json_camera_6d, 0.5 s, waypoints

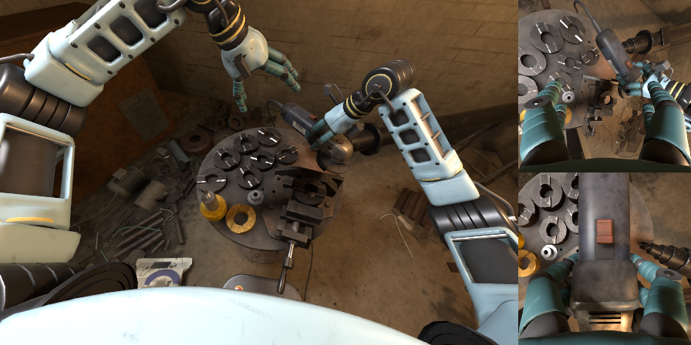R 188 -114 535, -26 27 93, 80 -47 37, 56, tips 19 -36 131, 19 36 131, -19 41 131, -19 -42 131. L 18 -187 399, 45 29 85, 89 -20 -40, 112, tips 19 66 131, 19 -66 131, -19 -66 131, -19 66 131. Base. Head 9 54. Camera 1337, 0 -58 -81
{"right": {"position": [0.188, -0.114, 0.535], "rotation": [-0.540, -0.836, 0.095, 0.800, -0.475, 0.366], "gripper": 0.056, "thumb": [0.019, -0.036, 0.131], "index": [0.019, 0.036, 0.131], "middle": [-0.019, 0.041, 0.131], "ring": [-0.019, -0.042, 0.131]}, "left": {"position": [0.018, -0.187, 0.399], "rotation": [-0.050, -0.938, 0.343, 0.894, -0.196, -0.404], "gripper": 0.112, "thumb": [0.019, 0.066, 0.131], "index": [0.019, -0.066, 0.131], "middle": [-0.019, -0.066, 0.131], "ring": [-0.019, 0.066, 0.131]}, "base": [0.000, 0.000, 0.000], "head": [0.150, 0.941]}

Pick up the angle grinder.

{"right": {"position": [0.167, -0.070, 0.465], "rotation": [-0.620, -0.780, -0.084, 0.686, -0.591, 0.424], "gripper": 0.042, "thumb": [0.019, -0.008, 0.123], "index": [0.019, -0.006, 0.115], "middle": [-0.019, -0.002, 0.118], "ring": [-0.019, 0.002, 0.118]}, "left": {"position": [0.018, -0.186, 0.398], "rotation": [-0.051, -0.939, 0.342, 0.894, -0.195, -0.403], "gripper": 0.112, "thumb": [0.019, 0.066, 0.131], "index": [0.019, -0.066, 0.131], "middle": [-0.019, -0.066, 0.131], "ring": [-0.019, 0.066, 0.131]}, "base": [0.000, 0.000, 0.000], "head": [0.150, 0.941]}
